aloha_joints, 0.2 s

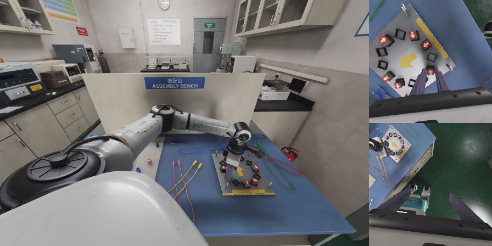R joints 150 32 -101 85 -39 115 -120, 335 -163 524, 0 0 -100, 0 -100 0, 128. L joints 76 42 -89 84 -99 81 -23, 519 249 41, 0 0 -100, -91 -41 0, 27. Torso joints 403. Base. Head 54 32. Camera 123 72 574, 50 68 -53, 81 -59 0
[1.334, 0.735, -1.554, 1.465, -1.734, 1.408, -0.407, 0.21, 2.621, 0.551, -1.762, 1.478, -0.685, 2.002, -2.099, 1.00, 0.403, 0.000, 0.000, 0.000, 0.938, 0.558]

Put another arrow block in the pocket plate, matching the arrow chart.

[1.341, 0.737, -1.551, 1.471, -1.730, 1.417, -0.405, 0.21, 2.621, 0.551, -1.762, 1.479, -0.685, 2.002, -2.099, 1.00, 0.403, 0.000, 0.000, 0.000, 0.937, 0.558]
